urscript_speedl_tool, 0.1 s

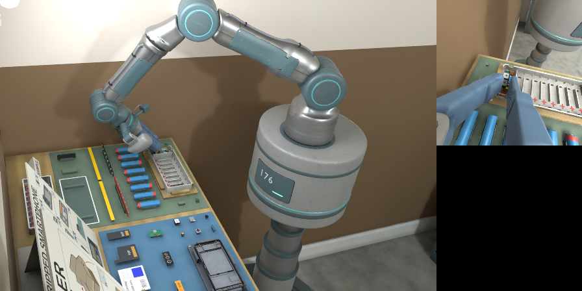R -89 903 1324, 61 71 35, 39 12 -91, 13. Base. Camera 958, 7 55 83, 99 -13 0

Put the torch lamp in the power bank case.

speedl(in_tool([-0.032, 0.008, 0.032, -0.12, -0.08, 0.02]), a=5)
rq_move(222)
set_base([0.000, 0.000, 0.00])
